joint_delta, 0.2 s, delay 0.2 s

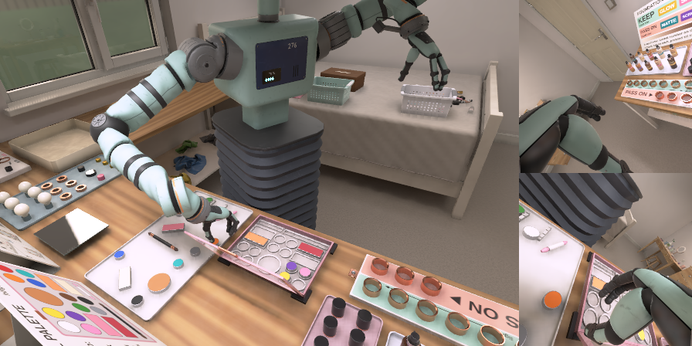R joints -2 66 -15 104 -105 82 72, 292 -349 79, 1 0 -100, -4 100 0, 39, tips 12 14 104, 20 65 106, 5 65 105. L joints 113 79 -88 131 -127 86 -124, 418 176 411, 0 0 -100, -100 0 0, 81, tips 13 10 103, 18 -89 104, 3 -90 105. Torso joints 325. Base. Camera 862 -554 642, -73 43 -53, 53 85 -4

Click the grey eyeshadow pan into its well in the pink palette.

R401530537447556488364499t500500500i500500500m500501500 L499499499498499499500500 B500500500
